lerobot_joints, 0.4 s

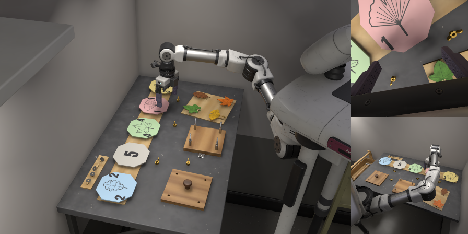R joints 33 107 -88 78 107 -95 31, 819 80 75, 0 0 -100, 26 -97 0, 110. Torso joints 516. Base. Camera -222 960 987, 60 -53 -60, -66 -75 1
{"j1.pos": 32.7, "j2.pos": 107.2, "j3.pos": -87.9, "j4.pos": 77.9, "j5.pos": 106.7, "j6.pos": -95.5, "j7.pos": 31.1, "grip.pos": 100, "t1.pos": 516.1, "forward.pos": 0.0, "left.pos": 0.0, "turn_left.pos": 0.0}

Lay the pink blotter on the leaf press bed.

{"j1.pos": 31.5, "j2.pos": 104.5, "j3.pos": -90.7, "j4.pos": 78.7, "j5.pos": 104.6, "j6.pos": -92.1, "j7.pos": 31.7, "grip.pos": 100, "t1.pos": 517.3, "forward.pos": 0.0, "left.pos": 0.0, "turn_left.pos": 0.0}
